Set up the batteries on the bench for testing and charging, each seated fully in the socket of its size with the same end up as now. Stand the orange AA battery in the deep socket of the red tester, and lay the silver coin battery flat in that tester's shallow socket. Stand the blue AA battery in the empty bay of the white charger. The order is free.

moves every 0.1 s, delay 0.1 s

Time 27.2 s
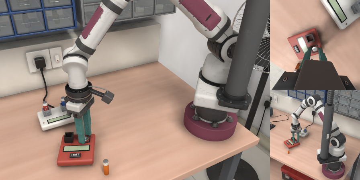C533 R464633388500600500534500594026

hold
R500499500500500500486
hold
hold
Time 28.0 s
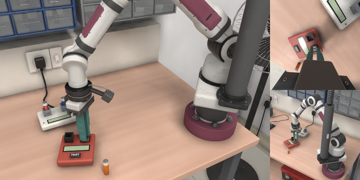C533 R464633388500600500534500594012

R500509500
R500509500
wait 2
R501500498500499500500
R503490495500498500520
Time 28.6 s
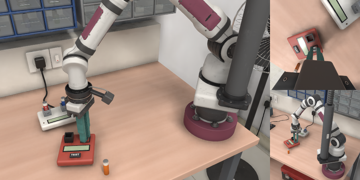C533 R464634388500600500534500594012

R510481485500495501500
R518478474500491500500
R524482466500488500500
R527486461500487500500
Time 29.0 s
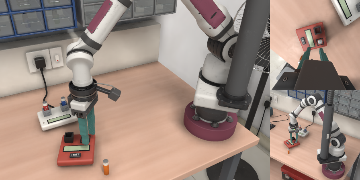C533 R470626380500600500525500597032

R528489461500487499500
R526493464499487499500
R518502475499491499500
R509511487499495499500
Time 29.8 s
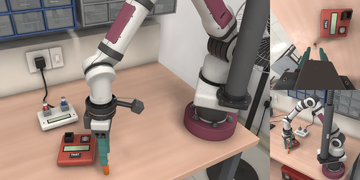C533 R482626362500600500504500600032

R500508500
R500517500
R501520500
R501518500
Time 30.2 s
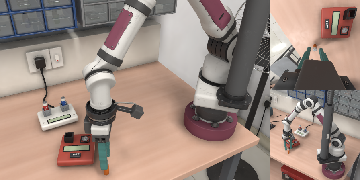C533 R482631362500600500504500600032

R500510500
hold
R500500500
R500500500500500500468
hold
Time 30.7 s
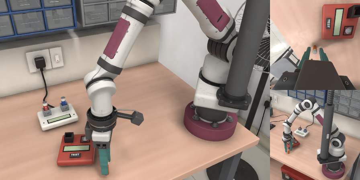C533 R482634362500600500504500600032

hold
hold
hold
hold
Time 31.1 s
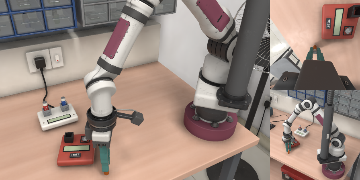C533 R482634362500600500504500600013

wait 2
R499490501
R497480502
R490474508
R481473516
R472478523
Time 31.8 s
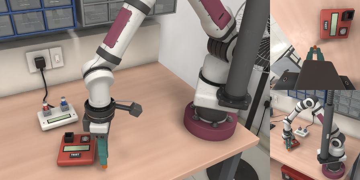C533 R480627364500600500504500600013

R466485528501499500500
R463489530
R462490531501499501500
R463491531
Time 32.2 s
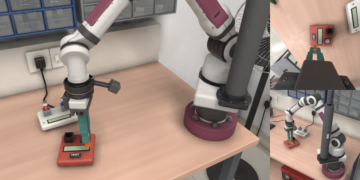C533 R467620375501600499503501600013

R467494528501499501500
R477504519
R488512510
R495511504
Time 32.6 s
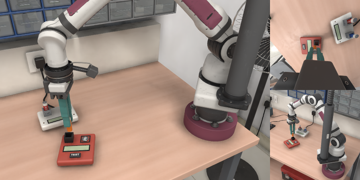C533 R454618386501600500502500600013

hold
hold
hold
R501503499
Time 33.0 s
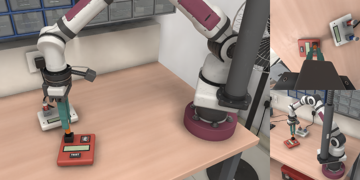C533 R452620387500600500502500600013

R501506499
R500509499
R500511499
R500512500
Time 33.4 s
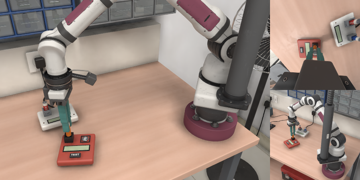C533 R453623387500600500502500600013

R500513500
R500516500
R500516500
R501512500
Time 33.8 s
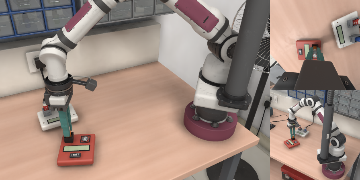C533 R452628387500600501502499600013

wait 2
R501506500
R501503500
R501502500
R501502499500500500515
hold
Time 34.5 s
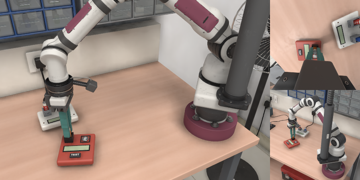C533 R452628387500600500502500600013

R500501500
hold
hold
hold
R500489500
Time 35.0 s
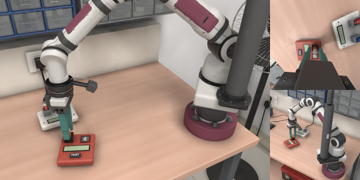C533 R453628387500600500502500600028

R500477500
R501467500
R503462501500500500522
R509460502
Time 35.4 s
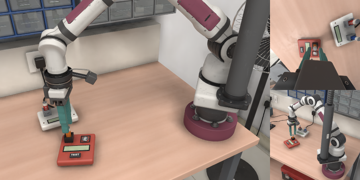C533 R453620387499600500502500600028

R515461504500500499500
R516468504
R514478503
R508489502
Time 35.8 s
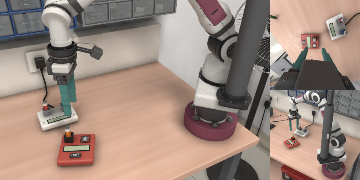C533 R458604388499600500502500600050

R503496501
hold
hold
hold
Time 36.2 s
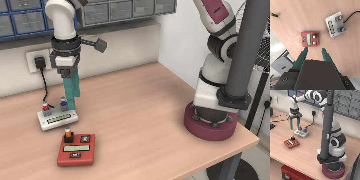C533 R460601389500600500502500600050

hold
hold
hold
hold
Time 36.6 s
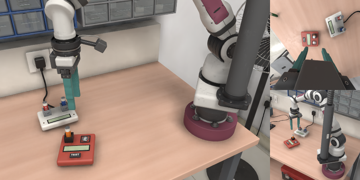C533 R460601389500600500502500600050

hold
hold
hold
hold
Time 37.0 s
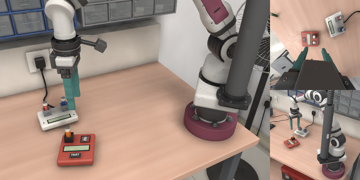C533 R460601389500600500502500600050

done
